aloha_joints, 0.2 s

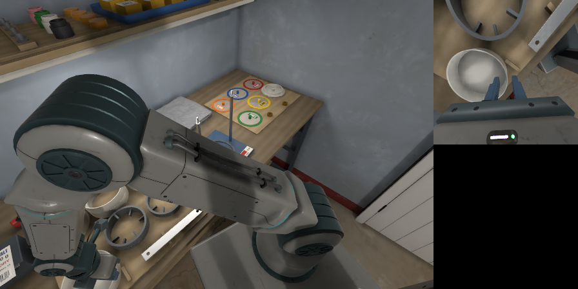R joints -65 43 3 109 -4 29 101, 246 447 82, -1 -1 -100, -51 -86 1, 26. Torso joints 595. Base. Camera -13 218 736, 62 -31 -73, -47 -88 -3
[-1.135, 0.754, 0.051, 1.899, -0.067, 0.500, 1.767, 0.24, 0.595, 0.000, 0.000, 0.000]

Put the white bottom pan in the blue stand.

[-1.144, 0.770, 0.048, 1.900, -0.066, 0.483, 1.772, 0.24, 0.595, 0.000, 0.000, 0.000]
